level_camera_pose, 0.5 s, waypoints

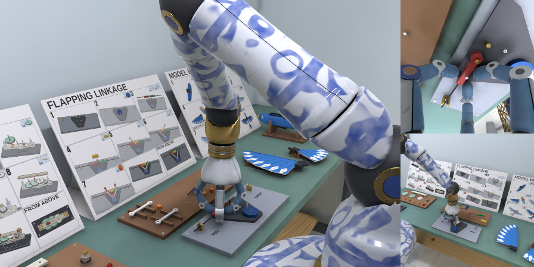R 46 468 812, -1 100 -1, 83 0 -56, 24, tips 0 -23 132, 15 10 132, -16 10 132. Base. Camera 485, 0 32 95, 100 -1 0
R512617453499600499583500444024t500500500i500500500m500500500 B500500500

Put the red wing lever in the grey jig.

R511613457499600499584500446027t500501501i503501501m498501501
